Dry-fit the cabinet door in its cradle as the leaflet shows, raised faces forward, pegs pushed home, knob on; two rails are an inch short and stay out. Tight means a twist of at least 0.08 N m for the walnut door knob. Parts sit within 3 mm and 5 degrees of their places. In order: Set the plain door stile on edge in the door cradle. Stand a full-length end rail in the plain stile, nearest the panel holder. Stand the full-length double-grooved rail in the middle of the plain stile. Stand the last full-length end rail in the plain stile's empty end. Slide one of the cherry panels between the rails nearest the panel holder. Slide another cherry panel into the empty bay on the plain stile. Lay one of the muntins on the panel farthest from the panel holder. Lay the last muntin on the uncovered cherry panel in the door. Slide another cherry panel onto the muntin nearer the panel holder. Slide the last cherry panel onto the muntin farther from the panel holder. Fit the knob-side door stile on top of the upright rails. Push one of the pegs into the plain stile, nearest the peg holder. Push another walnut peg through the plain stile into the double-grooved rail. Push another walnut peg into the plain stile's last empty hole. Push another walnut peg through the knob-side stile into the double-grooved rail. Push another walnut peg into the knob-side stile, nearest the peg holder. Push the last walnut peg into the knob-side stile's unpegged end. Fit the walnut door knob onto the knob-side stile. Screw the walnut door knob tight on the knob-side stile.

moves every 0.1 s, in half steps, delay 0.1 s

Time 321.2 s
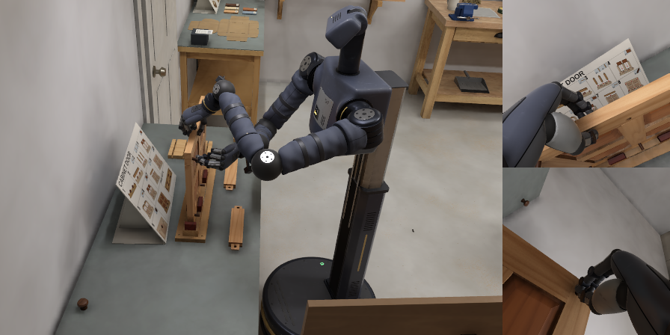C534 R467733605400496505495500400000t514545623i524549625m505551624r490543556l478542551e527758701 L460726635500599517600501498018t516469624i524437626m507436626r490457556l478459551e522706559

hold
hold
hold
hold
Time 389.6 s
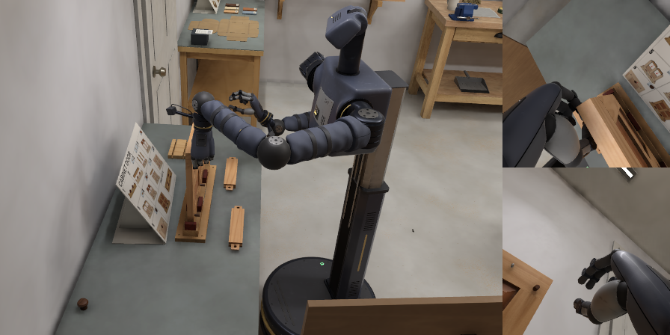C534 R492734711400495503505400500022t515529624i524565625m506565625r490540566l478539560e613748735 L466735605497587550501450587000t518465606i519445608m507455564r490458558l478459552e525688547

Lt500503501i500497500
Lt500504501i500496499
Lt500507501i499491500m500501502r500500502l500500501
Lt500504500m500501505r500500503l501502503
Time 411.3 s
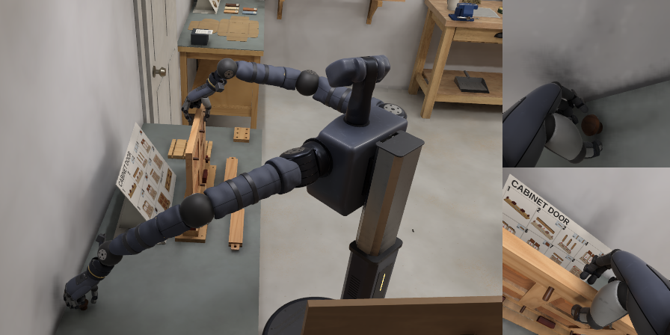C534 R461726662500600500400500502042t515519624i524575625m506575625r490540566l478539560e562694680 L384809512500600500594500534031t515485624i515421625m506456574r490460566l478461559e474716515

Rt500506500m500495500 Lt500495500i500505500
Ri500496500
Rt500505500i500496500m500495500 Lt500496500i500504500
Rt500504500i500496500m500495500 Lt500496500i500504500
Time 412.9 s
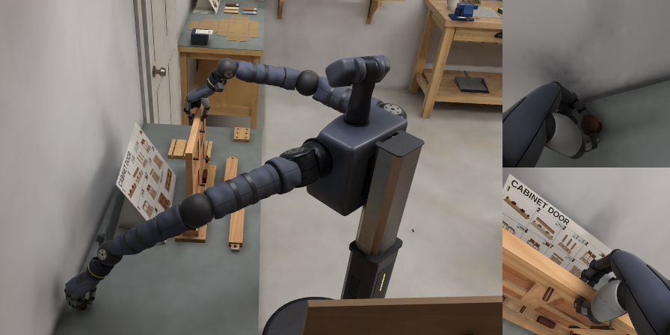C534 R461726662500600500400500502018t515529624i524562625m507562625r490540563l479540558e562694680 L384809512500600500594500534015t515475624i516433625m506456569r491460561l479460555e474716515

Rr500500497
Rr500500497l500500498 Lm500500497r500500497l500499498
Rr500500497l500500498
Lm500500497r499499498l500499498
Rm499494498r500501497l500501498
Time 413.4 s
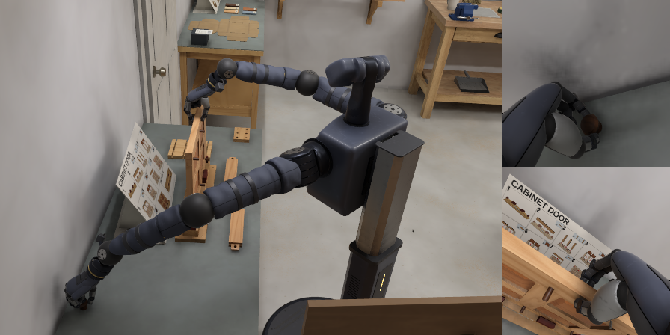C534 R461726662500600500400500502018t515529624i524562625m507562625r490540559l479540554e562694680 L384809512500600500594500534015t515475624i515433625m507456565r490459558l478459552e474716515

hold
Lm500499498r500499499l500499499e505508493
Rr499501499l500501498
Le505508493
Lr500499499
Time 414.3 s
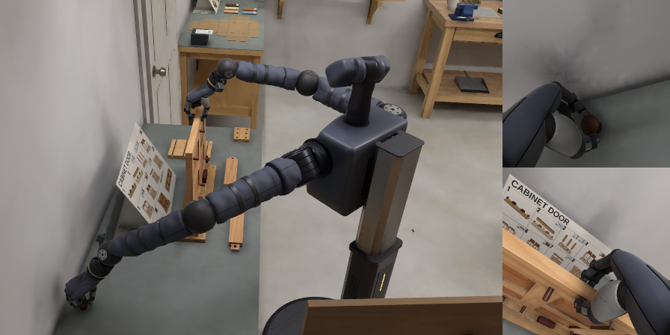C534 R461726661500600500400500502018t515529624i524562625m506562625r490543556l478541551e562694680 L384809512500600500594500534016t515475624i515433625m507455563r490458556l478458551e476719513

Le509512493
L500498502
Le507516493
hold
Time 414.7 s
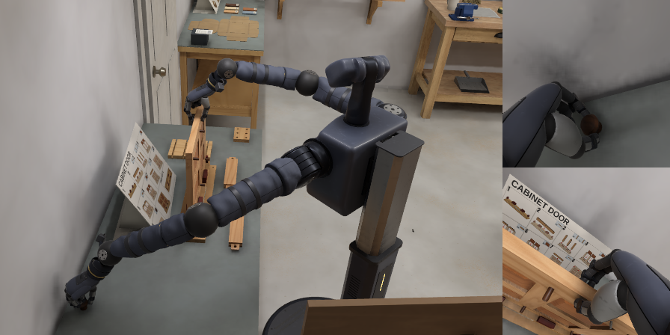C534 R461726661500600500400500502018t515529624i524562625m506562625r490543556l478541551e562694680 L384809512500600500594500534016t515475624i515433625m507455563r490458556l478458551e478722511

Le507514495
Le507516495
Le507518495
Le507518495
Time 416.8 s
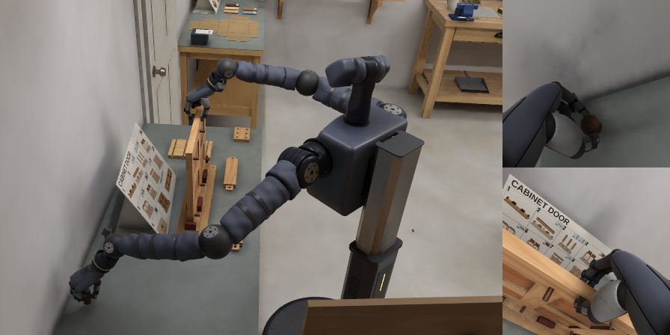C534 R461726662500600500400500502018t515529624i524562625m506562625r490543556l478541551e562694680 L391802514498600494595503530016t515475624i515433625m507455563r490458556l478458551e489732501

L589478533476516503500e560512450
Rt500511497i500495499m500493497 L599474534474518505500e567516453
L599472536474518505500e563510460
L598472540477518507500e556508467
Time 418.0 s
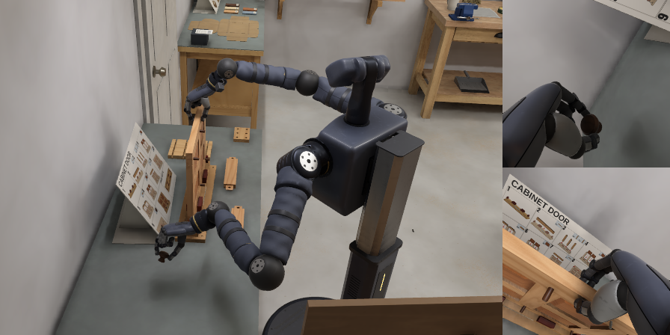C534 R461726662500600500400500502018t515529624i524562625m506561625r490543556l478541551e562694680 L448782546458580458591537480016t515475624i515433625m507455563r490458556l478458551e522744487

L572470578490522530500e490524517
L567470580492522533500e489538528
L561472583494522535500e497552537
L557474584499520536500e506562544
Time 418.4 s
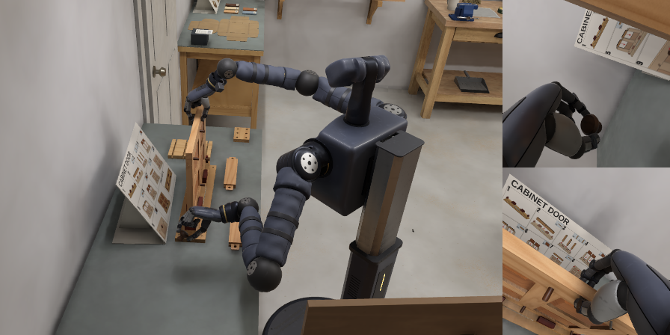C534 R461726662500600500400500502018t515529624i524562625m506561625r490543556l478541551e562694680 L462775563433564462574556463016t515475624i515433625m507455563r490458556l478458551e521751492

L551474584501518538500t502488497r500499500e510564549
L542478577502516534500e512558547
L530484565504514528500e509544539
L523488552505512524500
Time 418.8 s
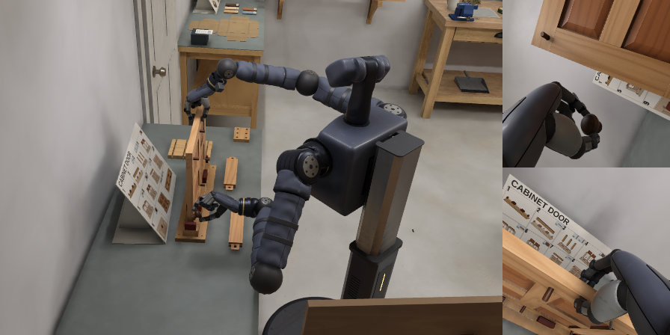C534 R461726662500600500400500502018t515529624i524562625m506561625r490543556l478541551e562694680 L470768580415545471553573457016t516475624i515433625m507455563r490457556l478458551e523764502

L517490542504510520500
L516486550505508522500
L520482566509510527500
L524476582516512530500
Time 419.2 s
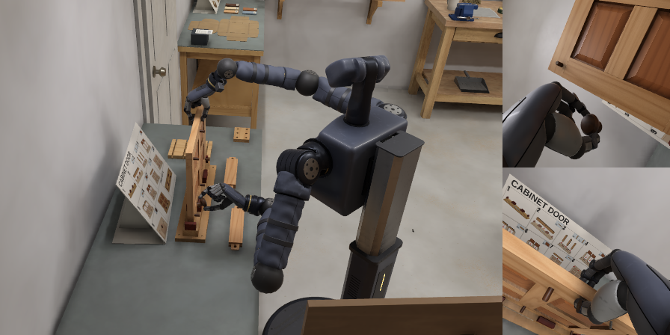C534 R461726662500600500400500502018t515529624i524562625m506561625r490543556l478541551e562694680 L474765592407530479536583458016t516475624i515433625m507455563r490457556l478458551e525771510

L524470592520512532500
L518468596524510531500e489544592
L514468597528508529500e487538600
L510466597529508525500e489534606
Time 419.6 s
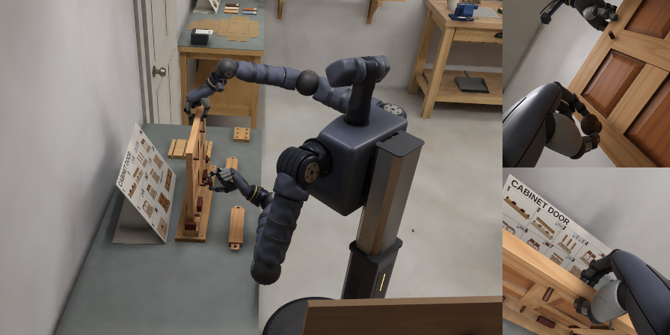C534 R461726662500600500400500502018t515529624i524562625m506561625r490543556l478541551e562694680 L478757613401510489513595473016t516475624i515433625m507455563r490457556l478458551e524781530

L510464597531508520500e490526610
L508462598530508516500
L506462598532506514500
Rt501511497 L504460598534506510500e487496623
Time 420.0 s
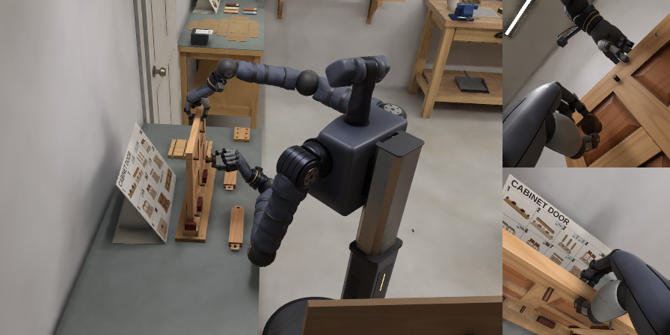C534 R461726662500600500400500502018t515529624i524562625m506561625r490543556l478541551e562694680 L480749635400498495498600496016t516475624i515433625m507455563r490457556l478458551e522785556

L504458596535506504500e489486622
L502458596534506500500
L502456596534506498500
L502456596536508495500e497454621
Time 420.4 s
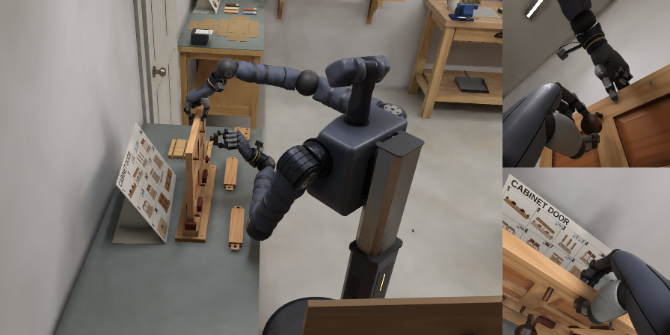C534 R461726662500600500400500502018t515529624i524562625m506561625r490543556l478541551e562694680 L480739657400497498496597523016t516475624i515433625m507455563r490457556l478458551e521780584

L502458595536508495500e479434618
L501460587532506496500e477426606
L499466573526504497500e485428589
L490476552518504496500e485442560
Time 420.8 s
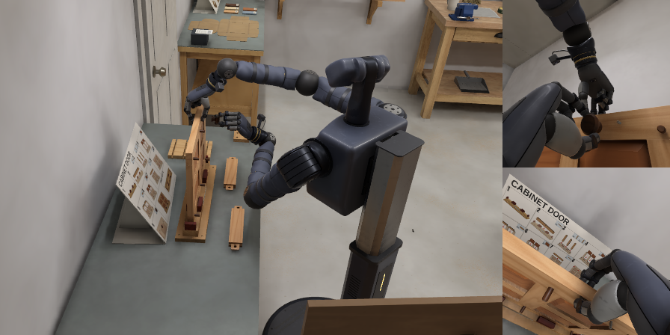C534 R461726662500600500400500502018t515529624i524562625m506561625r490543556l478541551e562694680 L480731676400499501499589546016t516475624i515433625m507455563r490457556l478458551e517765607

R502500500 L479486529510502497500e480460533
L479494513e484478514
L490498503502502500500
hold
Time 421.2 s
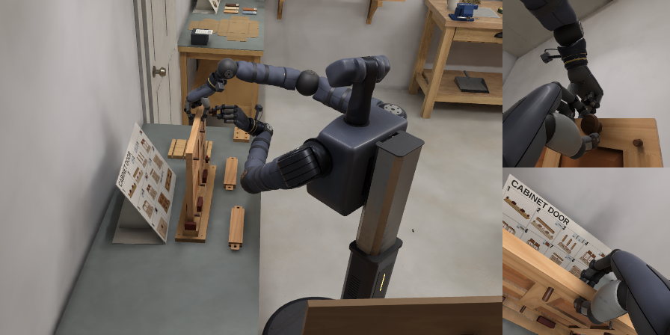C534 R461726662500600500400500502018t515529624i524562625m506561625r490543556l478541551e562694680 L476729680400499502501586550016t516475624i515433625m507455563r490457556l478458551e514759612

hold
L498500500
L496502499501498504500e488492502
L494504499501498506500t500488497e484488502
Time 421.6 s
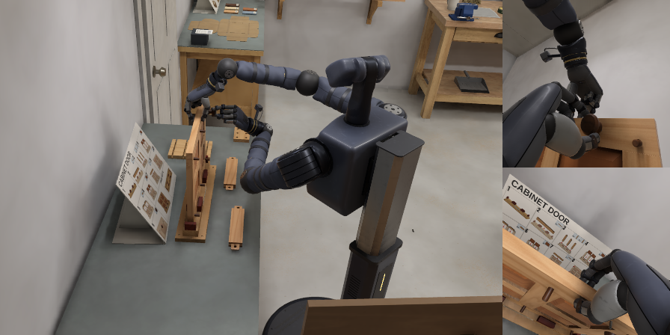C534 R461726662499600500400499502018t515529624i524562625m506561625r490543556l478541551e562694680 L476729680400498502500586551016t516475624i515433625m507455563r490457556l478458551e513758612

L496504499499498504500e488492502
L498500500e494496501
L500500500
hold
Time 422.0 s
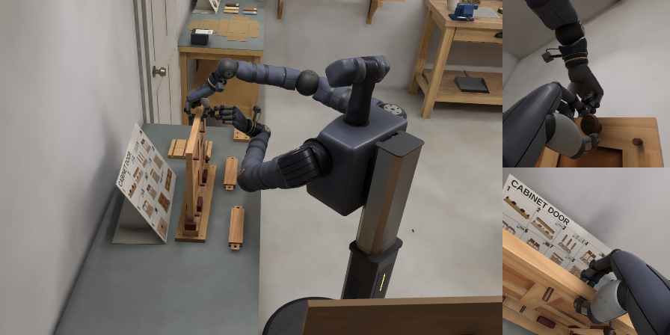C534 R461726662500600500400500502018t515529624i524562625m506561625r490543556l478541551e562694680 L475729680400496501497587550016t515475624i515433625m507455563r490457556l478458551e512757612

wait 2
L498500500
L496498501e492492503
L494498501e488490502
L492500501e488490502
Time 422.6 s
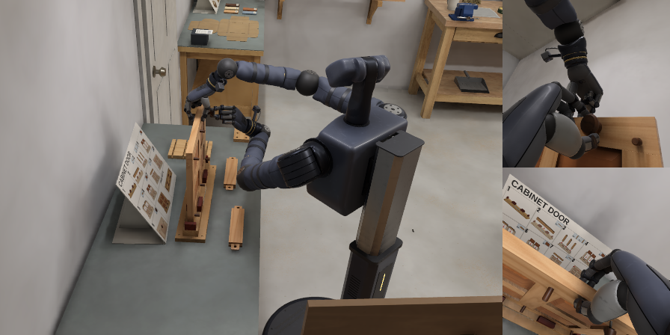C534 R461726662499600500400499502018t515529624i524562625m506561625r490543556l478541551e562694680 L474729680400496501498587550016t515475624i515433625m507455563r490457556l478458551e510756612

L492500499e488492502
L492498499e490492501
L492500499500500502500e492494501
L492500501
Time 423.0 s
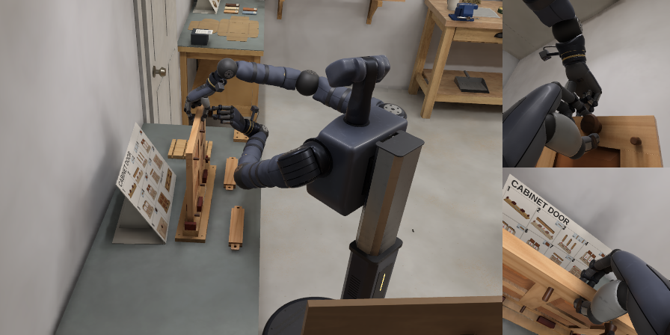C534 R461726662500600500400500502018t515529624i524562625m506561625r490543556l478541551e562694680 L472729680400496501497587550016t515475624i515433625m507455563r490457556l478458551e508754612

L494500501
hold
hold
hold
L498500500496500501500
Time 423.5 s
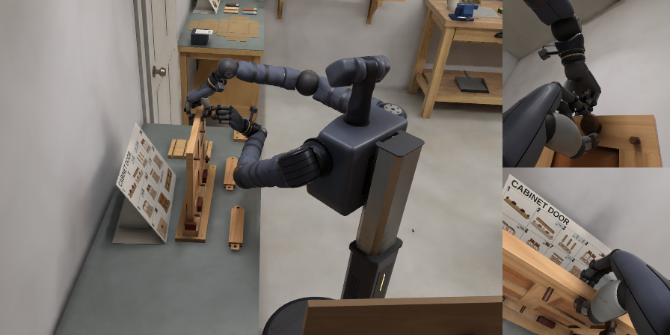C534 R461726662499600500400499502018t515529624i524562625m506561625r490543556l478541551e562694680 L472729680400495501497587550016t515474624i515432625m507455563r490457556l478458551e508754612

L498500500478500501500
L500500500456498502500e475520465
L498500498432496503500e467530444
L498500498412496503500
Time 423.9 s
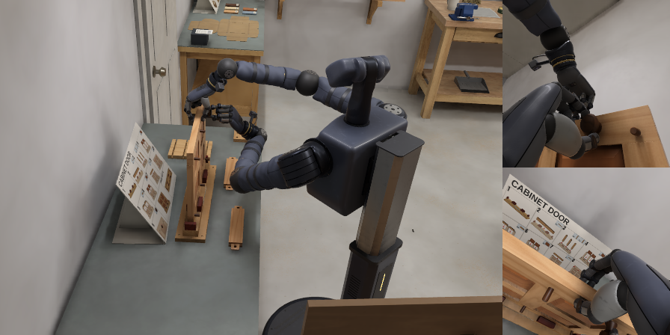C534 R461726662499600500400499502018t515529624i524562625m506562625r490543556l478541551e562694680 L472729680400496501496598520016t515474624i515432625m507455563r490457556l478458551e503758605

L498500500404496502500
L500500500402496502500
L500502498402496502500e446492440
L500502500402498502500
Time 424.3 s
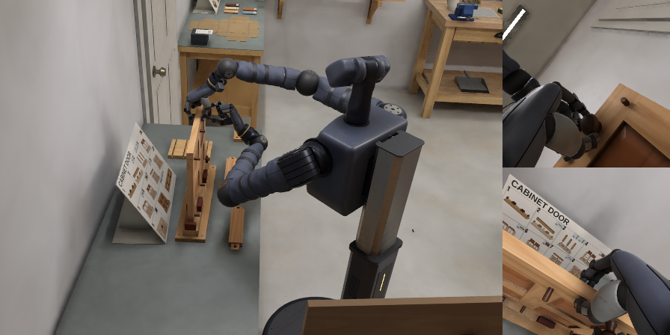C534 R461726662499600500400499502018t515529624i524562625m506561625r490543556l478541551e562694680 L472729680400496501496586449015t515474624i515432625m507455563r490457556l478458551e492759591

L498502500402498502500
Rt502511498 L498502498404496502500e464470482
L500500500418496502500
L500502500437498500500t502490498
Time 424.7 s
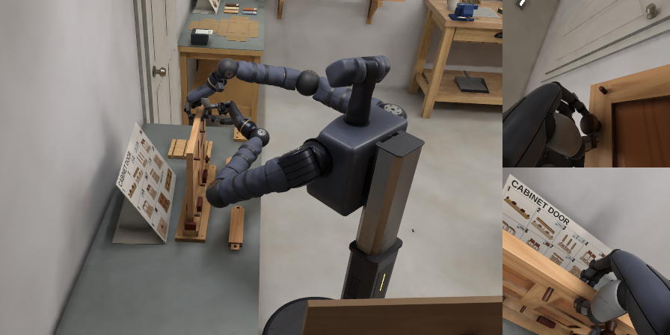C534 R461726662499600500400499502018t515529625i524562625m506561625r490543556l478541551e562694680 L472729680400495501497533406015t515474624i515432625m507455563r490457556l478458551e484754586

L500502500464500499500
hold
hold
hold
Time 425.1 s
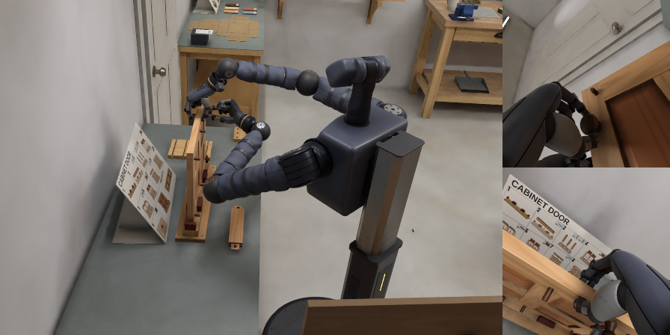C534 R461726662500600500400500502018t516529625i524562625m506561625r490543556l478541551e562694680 L472729680400496502497517402016t515474624i515432625m507455563r490457556l478458551e483752587

L498502498502500500500t500495499i501507499
L498502498506500499500t500500499i500501500
L498502500520500499500t500502500i500499500
L498500500540500499500t500503500i500498500
L500498500562502498500t500504501i500497500e518524498
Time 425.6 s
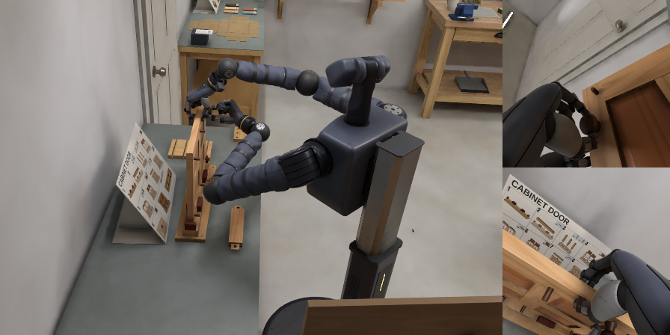C534 R461726662500600500400500502018t516529625i524562625m506561625r490543556l478541551e562694680 L472730680400496502497528404018t515475624i515430626m507455563r490457556l478458551e485754586

L502498500580504498500t500504500i500497500
L502500500589504499500m500500501
L502500500589504499500m500501505r500500503l500500503e538520529
L502500502589504499500i500499500m500501506r500501504l500501504
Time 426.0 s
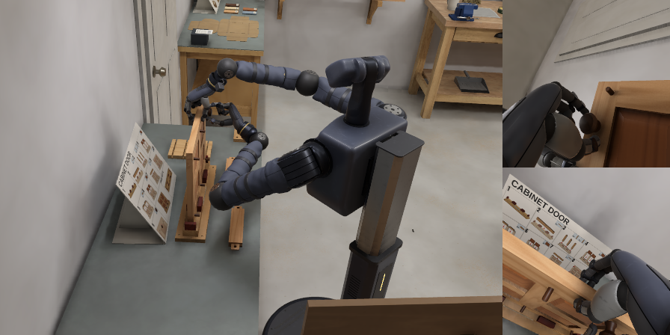C534 R461726662500600500400500502018t516529625i524562625m506561625r490543556l478541551e562694680 L471730680400496502496578437023t515479624i515427626m507455563r490457556l478458551e492760589

L502498502590504497500m500500506r500502507l501503506
L502500500590504497500t500501501m500500506r500501504l500502503
L500500500586504497500m500500505r500500503e546490565
L500500502572502499500m500501503r500500502l500500502
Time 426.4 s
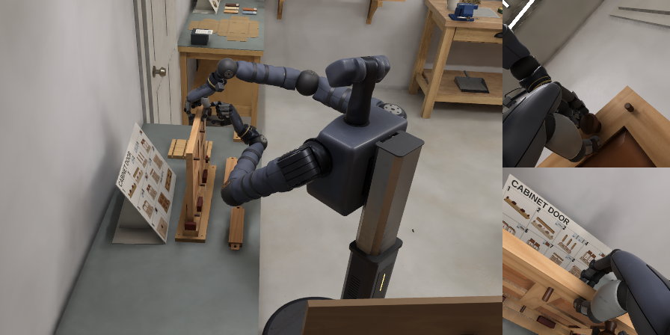C534 R461726662500600500400500502018t516529625i524562625m506561625r490543556l478541551e562694680 L472730680400496502496600500024t515480624i515426626m507456571r490459563l478460557e502760601

L500498500556502499500m500500502
L502500500532502498500r500500502
Lr500501501
Lr500501501l501501501
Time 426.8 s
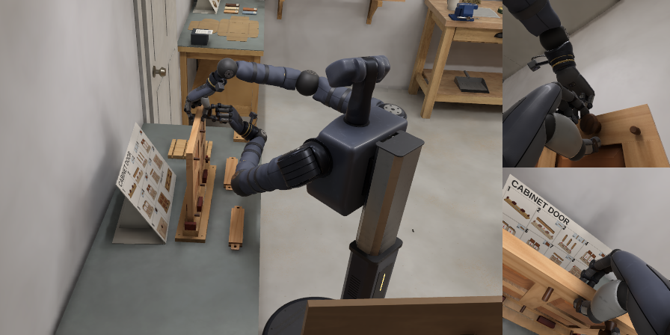C534 R461726662500600500400500502018t516529625i524562625m506561625r490543556l478541551e562694680 L472729680400496503497594535024t515481625i515426626m507457574r490459565l478460559e507759608

Lr500501501
Lt500495500i500505500
L500498500t500494500i500506500
L502498502496500501500t500494500i500506500
L502498502480498501500t500494500i500507500
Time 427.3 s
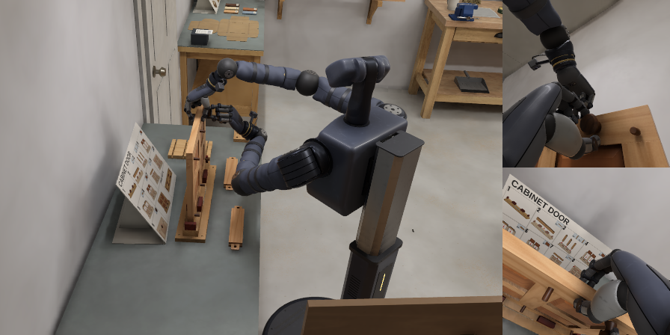C534 R461726662500600500400500502018t516529625i524562625m506561625r490543556l478541551e562694680 L472729680400496503497594534018t515476625i515430626m507457574r490460566l479461559e507759607

L502500500460498501500t500499500i500504500
L500500498438498502500t501495499i501506499
L500500498420496502500t501490497i502510497m500500498r500500498l500500498
L500502500412496503500t500487496i502512496m500500497r500500497e448502438
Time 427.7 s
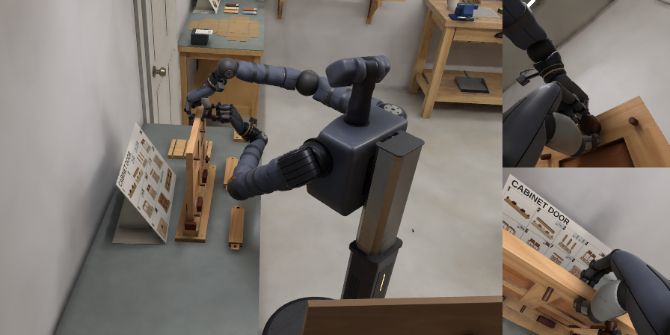C534 R461726662500600500400500502018t516529625i524562625m506561625r490543556l478541551e562694680 L472729680400496502496600498016t516475625i515432626m507457574r490460566l479461559e499761598

L500500500410498503500m500500497l501500497
L500500500410498503500m500500497r500500497
L502500500412496503500m500500497r500500497l501499497
L502500500412496503500m500500497e465478476
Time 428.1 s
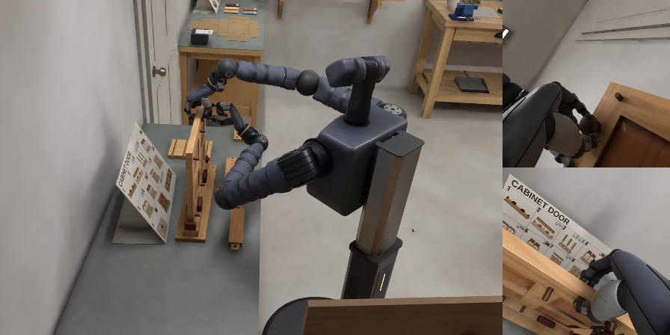C534 R461726662500600500400500502018t516529625i524561625m506561625r490543556l478541551e562694680 L472729680400496502496576435015t515474624i515433625m507456570r490460562l479461556e490760587

L502500500410498503500m500500497r500500497l500500498
L500500500410498503500m500500497l500500498
L500500500414496503500m500500497r500499497l500500498e474458517
Rt500512497 L502500500426496503500
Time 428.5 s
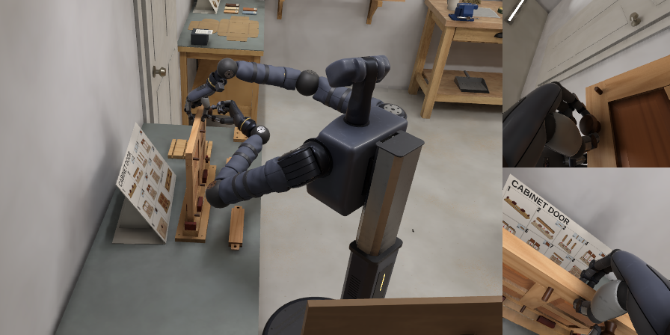C534 R461726662500600500400500502018t516528625i524561625m506561625r490543556l478541551e562694680 L472729680400495502497518402015t515474624i515433625m507456566r491460559l479460553e484752588

L502498500442498501500m500499498l500499499
L502498500468500500500m500499498r499499499l500499499
L502498500490500499500
hold
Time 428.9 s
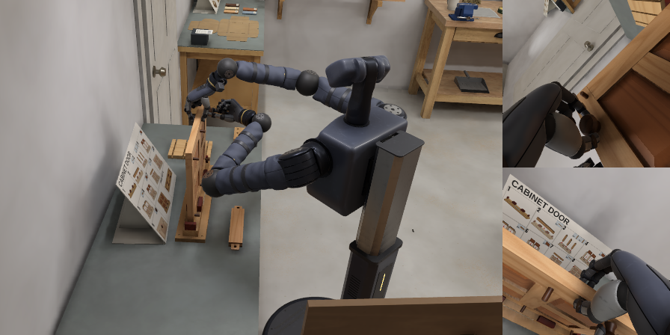C534 R461726662500600500400500502018t515528625i524561625m506561625r490543556l478541551e562694680 L472729680400495503498483402015t515474624i515433625m507455563r490459557l479459552e482748590

Lt500489498r500499499l500499499
Lt500492498i501509498
L502500500502500500500t500497500i500503500
L502500500506500499500t500501500i500499500r500501501l500501501
L500500500520500499500t500502500i500498500
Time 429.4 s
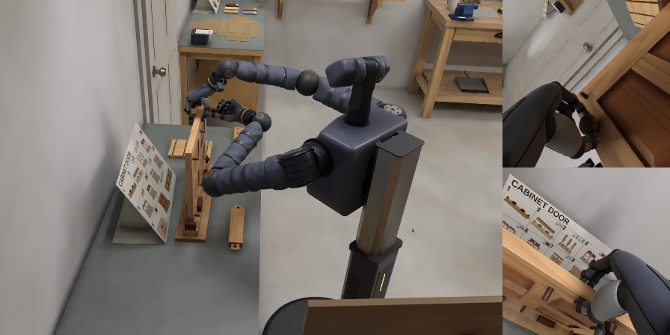C534 R461726662500600500400500502018t515528625i524561625m506561625r490543556l478541551e562694680 L472729680400496503498484401017t515475624i515432626m507455563r490458556l478459551e482748590

L500500500540500499500t500503500i500497500
L500500500562502498500t500503500i500496500
L500500500580504498500t500503500e519538477
L500502500588504497500m500501504r500500502l501500502
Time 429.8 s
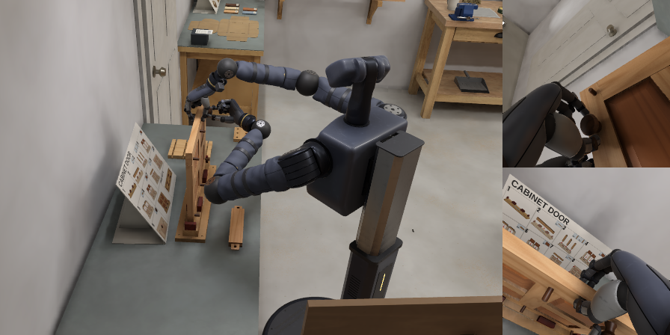C534 R461726662500600500400500502018t515529625i524561625m506561625r490543556l478541551e562694680 L472729680400496502497529404022t515479624i515428625m507455563r490459557l478459552e485755586

L500502500591504499500i500499500m500500506r500500504l500500502
L500500500591504499500t500501500i500499500m500500506r500501503l501501505e534528514
L500500500589504499500m499500506r500500502l500501503
L500502500589504499500m499501505r500500502l500500503
